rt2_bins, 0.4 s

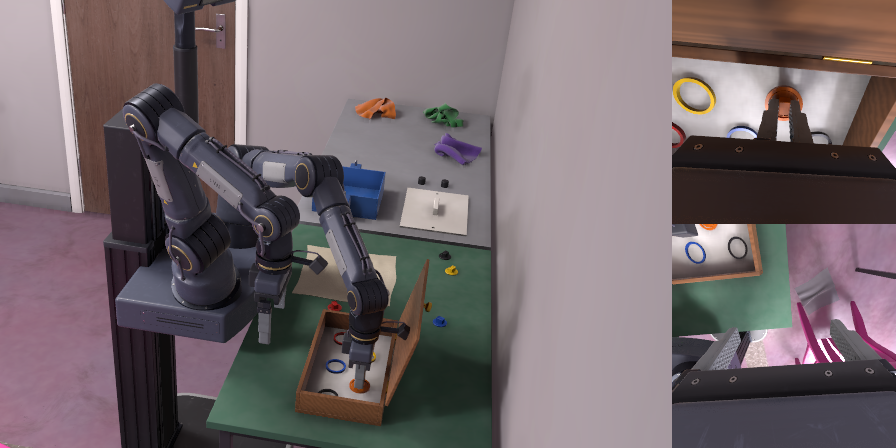R 278 -403 1056, 0 0 -100, 0 -100 0, 110. L 446 -243 810, 0 0 -100, 1 -100 0, 12. Base. Camera 558 -1640 1968, -12 87 -48, 98 17 7

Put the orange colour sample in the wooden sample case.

0 128 128 128 128 128 128 0 128 128 128 128 128 128 189 128 128 128
